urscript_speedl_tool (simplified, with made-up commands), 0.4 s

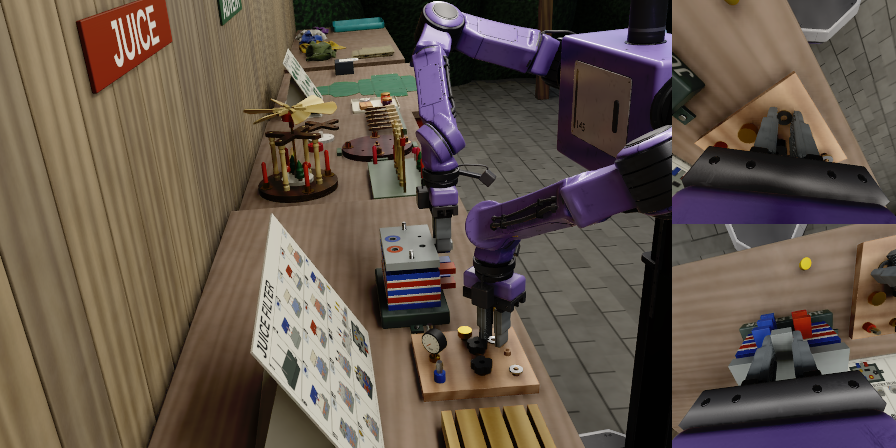R 160 569 1185, -1 100 0, 2 0 -100, 26. L 222 668 994, 0 100 -1, 72 -1 -70, 21. Base. Camera 1548, -3 40 92, 100 8 0

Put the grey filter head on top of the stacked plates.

right: speedl(in_tool([0.000, 0.000, 0.013, 0.00, 0.00, 0.00]), a=5)
right: rq_move(255)
left: speedl(in_tool([0.000, 0.000, 0.000, 0.00, 0.00, 0.00]), a=5)
left: rq_move(255)
set_base([0.000, 0.000, 0.000])
